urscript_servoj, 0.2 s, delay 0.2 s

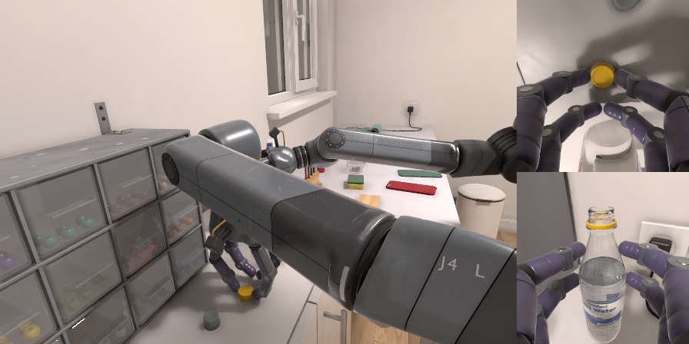R joints 13 13 -21 94 48 -22 59, 817 -64 145, 83 54 -14, 54 -84 0, 39, tips 22 -29 176, 22 29 176, -22 38 176, -22 -40 176. L joints 36 27 -34 77 -136 95 21, 652 148 20, -1 -8 -100, 100 -4 0, 26, tips 22 22 176, 22 -24 176, -22 -10 172, -22 11 172. Torso joints 690. Camera 408 547 390, 44 -84 -32, -89 -44 -7
servoj([0.2182, 0.2246, -0.3635, 1.6364, 0.8394, -0.3827, 1.0237]) # right
rq_move(190) # right
set_thumb([0.022, -0.029, 0.176]) # right
set_index([0.022, 0.029, 0.176]) # right
set_middle([-0.022, 0.038, 0.176]) # right
set_ring([-0.022, -0.040, 0.176]) # right
servoj([0.6318, 0.4678, -0.5951, 1.3403, -2.3762, 1.6582, 0.3670]) # left
rq_move(211) # left
set_thumb([0.022, 0.022, 0.176]) # left
set_index([0.022, -0.024, 0.176]) # left
set_middle([-0.022, -0.010, 0.172]) # left
set_ring([-0.022, 0.011, 0.172]) # left
set_torso([0.690])

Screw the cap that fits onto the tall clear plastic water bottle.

servoj([0.2178, 0.2243, -0.3629, 1.6368, 0.8384, -0.3829, 1.0242]) # right
rq_move(223) # right
set_thumb([0.022, -0.016, 0.172]) # right
set_index([0.022, 0.012, 0.169]) # right
set_middle([-0.022, 0.013, 0.170]) # right
set_ring([-0.022, -0.015, 0.171]) # right
servoj([0.6377, 0.4753, -0.5895, 1.3593, -2.3635, 1.6756, 0.3780]) # left
rq_move(237) # left
set_thumb([0.022, 0.005, 0.170]) # left
set_index([0.022, -0.001, 0.167]) # left
set_middle([-0.022, 0.001, 0.168]) # left
set_ring([-0.022, 0.000, 0.167]) # left
